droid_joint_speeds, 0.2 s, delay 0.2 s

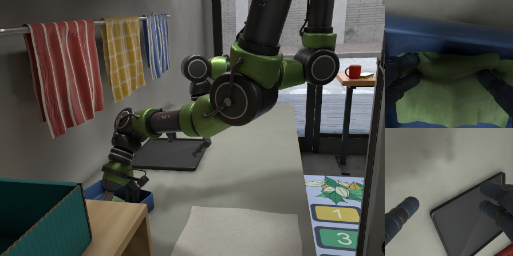R joints -31 -5 105 5 -109 33, 431 -38 140, 50 0 -87, 87 0 50, 66, tips 0 -42 145, 12 41 146, -12 41 146. L joints -14 10 67 -41 -82 -70, 525 184 24, 10 -1 -99, 8 100 0, 62, tips 0 40 145, 12 -39 146, -12 -39 146. Torso joints 761. Base. Camera 17 796 515, 40 -86 -33, -92 -40 -6

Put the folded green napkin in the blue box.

[0.00, 0.00, 0.00, 0.00, 0.00, 0.00, 0.48, 0.000, 0.000, 0.000, 0.000, 0.000, 0.000, 0.000, 0.000, 0.000, 0.00, -0.05, 0.26, 0.02, -0.16, -0.14, 0.49, 0.000, 0.011, 0.000, 0.000, -0.011, 0.000, 0.000, -0.006, 0.000, 0.000, 0.000, 0.000, 0.00]
